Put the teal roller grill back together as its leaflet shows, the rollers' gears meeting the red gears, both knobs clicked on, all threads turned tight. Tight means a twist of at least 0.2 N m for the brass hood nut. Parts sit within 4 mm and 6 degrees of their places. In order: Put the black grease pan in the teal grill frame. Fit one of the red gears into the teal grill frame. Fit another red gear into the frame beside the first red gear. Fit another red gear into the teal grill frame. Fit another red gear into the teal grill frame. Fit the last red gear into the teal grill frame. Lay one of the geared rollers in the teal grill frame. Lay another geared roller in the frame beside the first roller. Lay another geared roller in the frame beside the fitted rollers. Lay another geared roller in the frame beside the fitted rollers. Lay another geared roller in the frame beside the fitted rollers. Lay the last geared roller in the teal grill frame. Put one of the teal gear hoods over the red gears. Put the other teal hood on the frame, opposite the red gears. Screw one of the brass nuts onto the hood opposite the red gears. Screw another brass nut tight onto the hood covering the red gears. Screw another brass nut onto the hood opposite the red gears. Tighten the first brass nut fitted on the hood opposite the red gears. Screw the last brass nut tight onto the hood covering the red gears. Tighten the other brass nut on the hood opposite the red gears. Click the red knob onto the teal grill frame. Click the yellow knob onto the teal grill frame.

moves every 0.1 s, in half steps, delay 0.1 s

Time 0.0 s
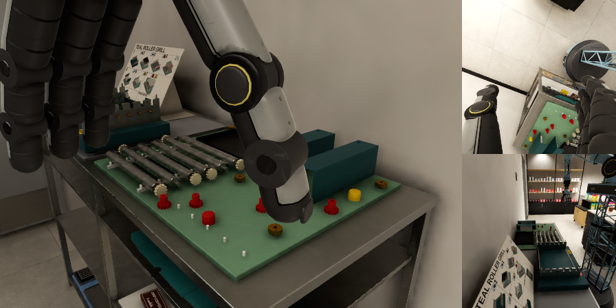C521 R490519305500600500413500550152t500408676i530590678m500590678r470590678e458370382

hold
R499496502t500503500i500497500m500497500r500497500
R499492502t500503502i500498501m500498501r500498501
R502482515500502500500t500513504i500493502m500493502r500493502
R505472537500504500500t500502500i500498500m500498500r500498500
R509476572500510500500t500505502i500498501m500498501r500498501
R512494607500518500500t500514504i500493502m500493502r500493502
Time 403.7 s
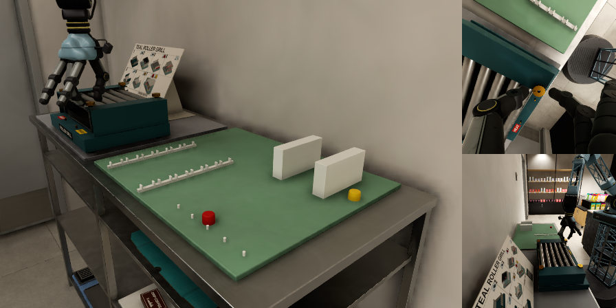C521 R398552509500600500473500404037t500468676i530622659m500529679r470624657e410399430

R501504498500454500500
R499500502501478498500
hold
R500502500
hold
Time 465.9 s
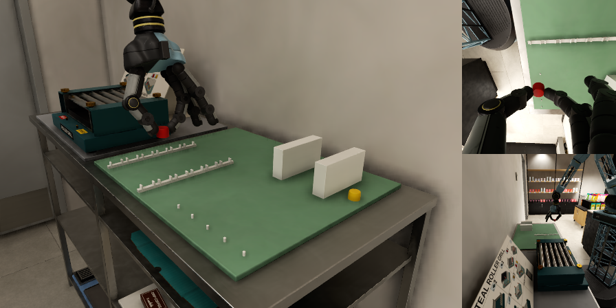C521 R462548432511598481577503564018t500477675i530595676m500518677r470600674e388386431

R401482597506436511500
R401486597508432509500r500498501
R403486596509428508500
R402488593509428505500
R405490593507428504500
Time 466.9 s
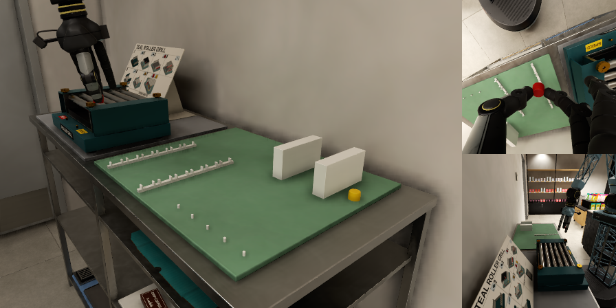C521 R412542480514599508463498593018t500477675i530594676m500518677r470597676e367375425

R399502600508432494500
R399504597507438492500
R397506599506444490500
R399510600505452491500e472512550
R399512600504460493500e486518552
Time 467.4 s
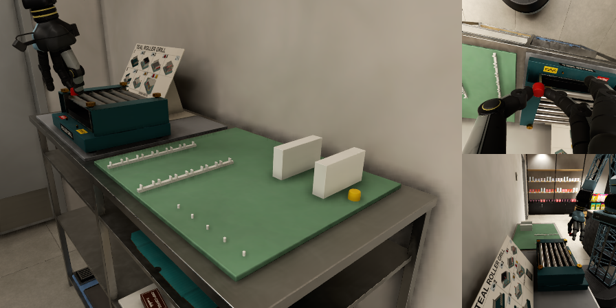C521 R386543505515597520421499562018t500477675i530594676m500518677r470597676e359377434

R407516594504474495500e494522556
R412520588503484497500e484526561
R416528583e472530571
R420538582
R434552572
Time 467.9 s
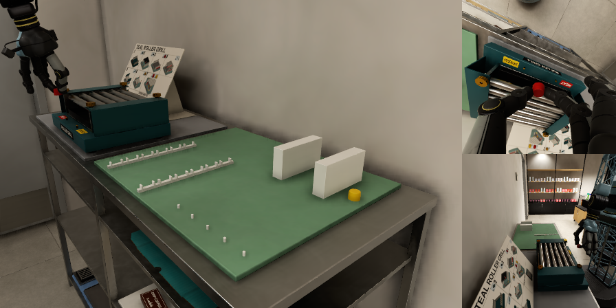C521 R363549528514596523414501550018t500477675i530594676m500518677r470597676e354384451

R449566564
R469570550
R489564533
R504546517
R508524507
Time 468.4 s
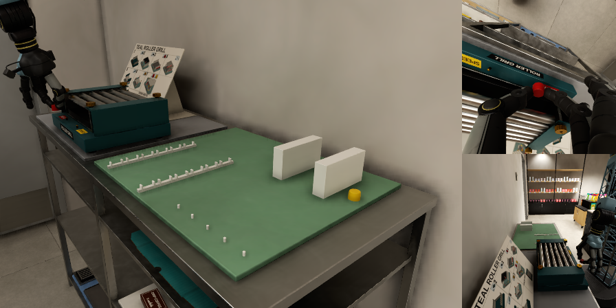C521 R356565540514596523414501551018t500477675i530594676m500518677r470597676e346396470

R506508502
hold
hold
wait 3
R502502501t500514495i500502500m500479492
R505504504t500522491i500503499m500467484r500501499
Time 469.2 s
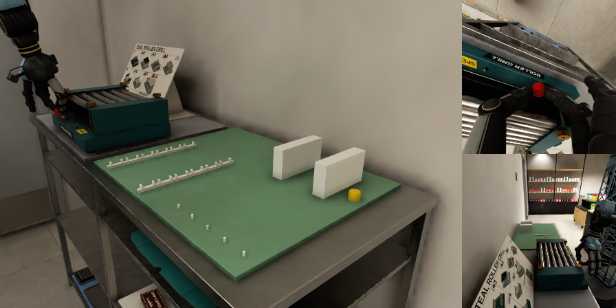C521 R357566540514596523414501550018t500477675i530595676m500518677r470597676e346397471

R512508511t500527488i500502499m500461479r500500499
R518510516i500499500r500499500
R520512517502502501500t500526488
R516516512t500525489m500463480r500498501
R509518505t500524489i500499501m500464481
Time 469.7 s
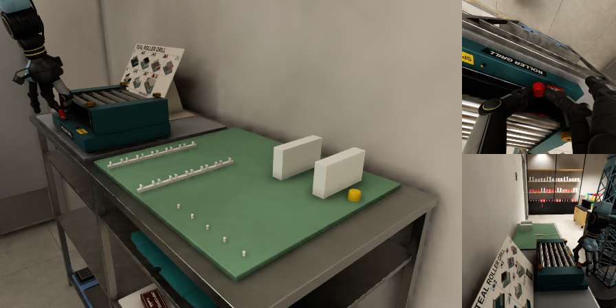C521 R360569543514596523414500551016t500478675i530596676m500518677r470596676e349400474

R503518503
R499514502
R498510499
hold
R500500500
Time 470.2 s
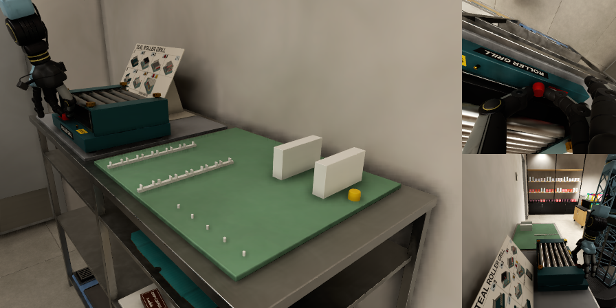C521 R361573544514596524414500551016t500478675i530595676m500518677r470595676e347402476

hold
hold
R500502500
R500506500
R500512500
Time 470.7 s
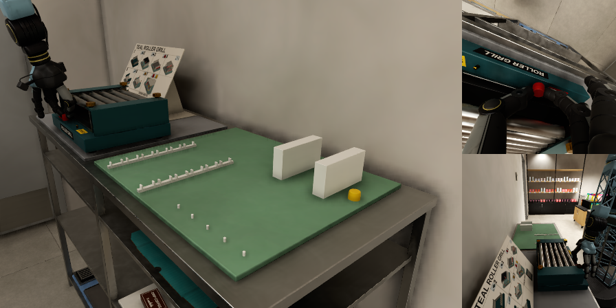C521 R361573544514596524414500551016t500478675i530595676m500518677r470595676e347402477

R500520500
R500524500
R500528500m500462480
Rt500526489m500461479
R500522500
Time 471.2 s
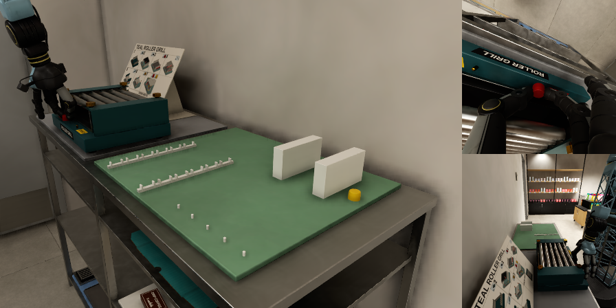C521 R361574544514596524414500551016t500478674i530595676m500518677r470595676e345403478

R500514500
R500504500
R500502500
R500500500
hold
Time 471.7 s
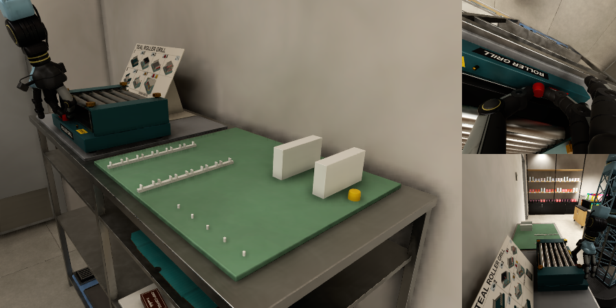C521 R361573544514596524414500551016t500478675i530595676m500518677r470595676e347402477

R500500500
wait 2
Rt500522491i500498500m500467484r500498501
Rt500516494i500497501m500475489r500497501
Rt500511496m500483493
R500498500t500508497m500487495r500499500
R500494500t500506498i500501500m500490496r500501500
R500492500t500505499m500492498
R500492500t500504499i500503498m500493498r500503499
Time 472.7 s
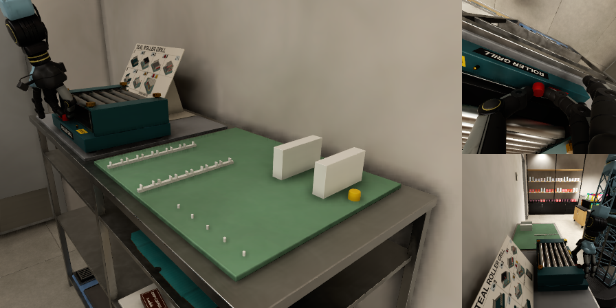C521 R361573544514596524414500551018t500477675i530593677m500518677r470593677e347402476

Ri500506497m500495498r500506497
R500496500t500503499i500509496m500496499r500508496
Ri500510495m500497499r500510495
Ri500509495r500509495
Ri500508495m500498499r500508495
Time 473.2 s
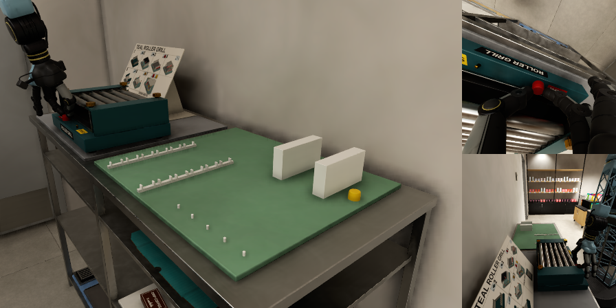C521 R361571544514596524414500551017t500477676i530603672m500518678r470603672e348401476

Rt500502500i500504497r500505497
R501502498t500501500i500498501m500499500r500499501
Rt500499500i500495503m500501500r500495503
R500502500
Rt500498500m500501500
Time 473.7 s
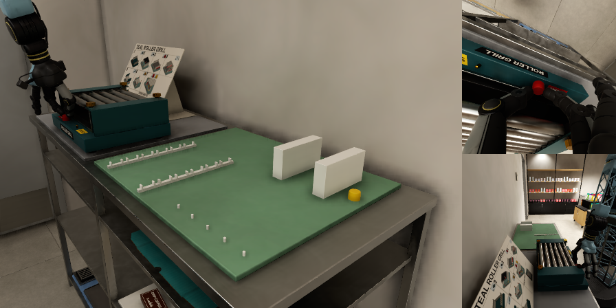C521 R361572544514596524414500551018t500477676i530605671m500519678r470605671e348401476

Rt500498500m500501500
Rt500496500m500504500
Rt500498500i500503499m500502500r500502499
Rt500496500i500507496m500506500r500507496
R500494500t500493500i500513491m500508500r500513492
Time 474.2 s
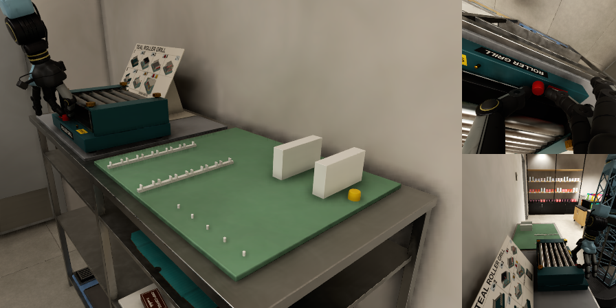C521 R361572544514596524414500551025t500473676i530606671m500522678r470605671e348401476

R498476496t500490500i500514490m500511500r500514490
R498456490t500489500i500513490m500512500r500513490
R504428480500508503500i500509493r500509493
R519410469500516503500t500496500r500506495
R554406454502530507500i500503497r500503497
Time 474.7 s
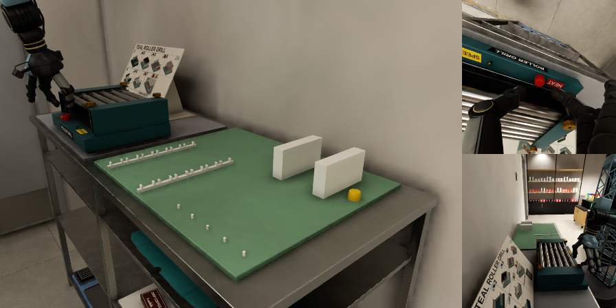C521 R363556539515596523418499557051t500461676i530623658m500536678r470623658e352392464

R584418444502544510500
R612440436502556513500r500501499
R623458433502562513500
R625470431502568513500i500501500r500501500
R625476431504572511500
